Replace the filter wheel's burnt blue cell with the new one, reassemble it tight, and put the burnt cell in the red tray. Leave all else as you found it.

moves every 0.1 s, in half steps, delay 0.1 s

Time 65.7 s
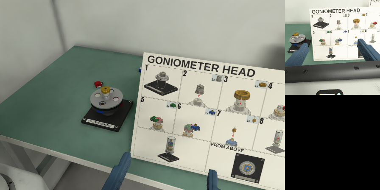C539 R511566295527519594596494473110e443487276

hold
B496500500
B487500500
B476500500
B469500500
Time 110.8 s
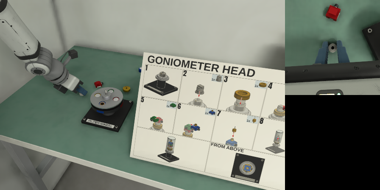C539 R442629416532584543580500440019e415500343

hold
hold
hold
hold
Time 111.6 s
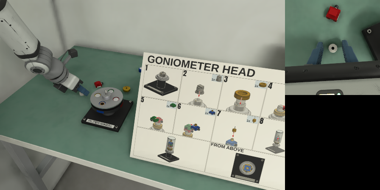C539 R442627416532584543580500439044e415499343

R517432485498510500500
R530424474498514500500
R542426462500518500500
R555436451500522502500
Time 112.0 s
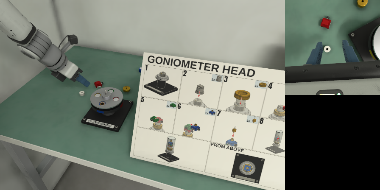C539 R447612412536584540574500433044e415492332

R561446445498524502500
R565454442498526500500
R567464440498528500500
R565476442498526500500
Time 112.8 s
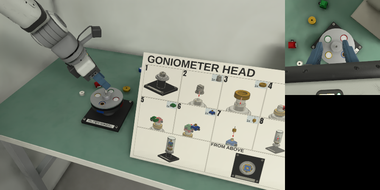C539 R472599390546585525547501412044e419485314

hold
hold
hold
R500512502
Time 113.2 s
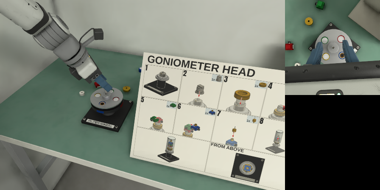C539 R472600389546585524546500411044e419485314

R500526500
R500534500
R500534500500502498500
R498530500
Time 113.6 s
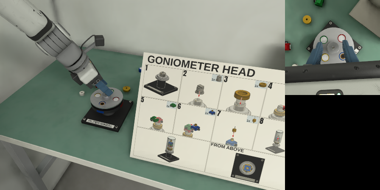C539 R472606389546585524546500411044e421486318

R498526500500500500500
R498516498
hold
R500500500
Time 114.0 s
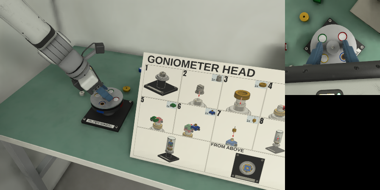C539 R472610389547585524545500411044e422488322

hold
R500500500500500500460
R500500500500500500460
R500498500500500500460
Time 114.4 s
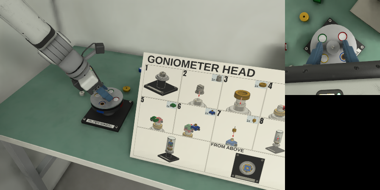C539 R472610389547585524546500411041e422488322

R500498500500500500463
hold
hold
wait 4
R500484500
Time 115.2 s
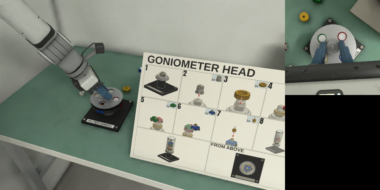C539 R472610389547585524546500411029e422488322

R500470502
R500458502
R498456502
R484460503500494500500
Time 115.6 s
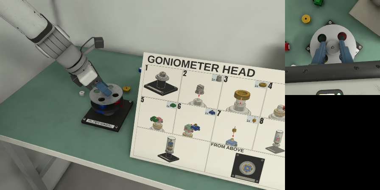C539 R472605389547585524545500411029e420486318

R464468506500488500500
R433486508500480500500
R409504511500474500500
R397520512500470500500
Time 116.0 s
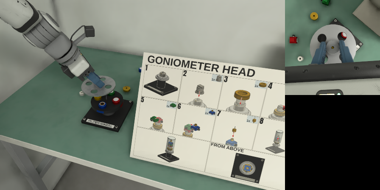C539 R464599390544585528553500415029e416483312

R397532510500468502500
R401548511500468502500
R409562509500468502500
R425572508500472502500
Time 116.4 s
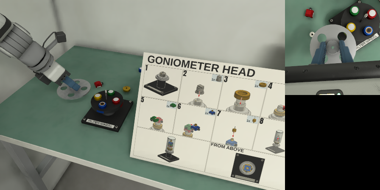C539 R442605393537585537571500430029e410483313

R444578505500478502500
R464574502500486500500
R482562501500490500500
R492542500
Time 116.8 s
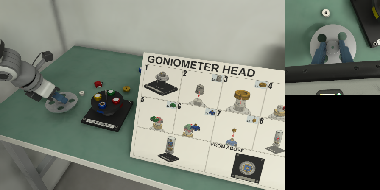C539 R429621394531585543582499442029e408489327

R498526500
R498512500
hold
R500500498
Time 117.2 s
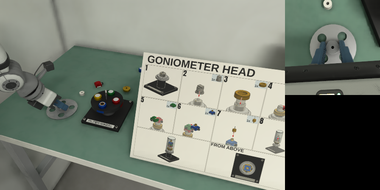C539 R428628394529585543583500444029e409492333

hold
R500500500500500500514
R500500500500500500513
hold
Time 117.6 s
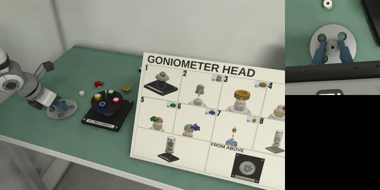C539 R428628394529585543583500444031e409492333

hold
hold
hold
R502484500500500500494
R506464498
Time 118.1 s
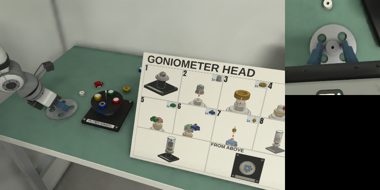C539 R428627394529585543583500444036e409492332

R522442493502506498500
R543430488502512498500
R567434482502516498500
R588444475502522498500
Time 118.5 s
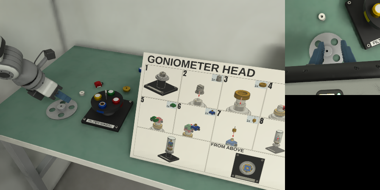C539 R435615392532584543580500440036e410487322

R598456469502526498500
R600468467502526496500
R600480467502526496500
R592492467500526496500
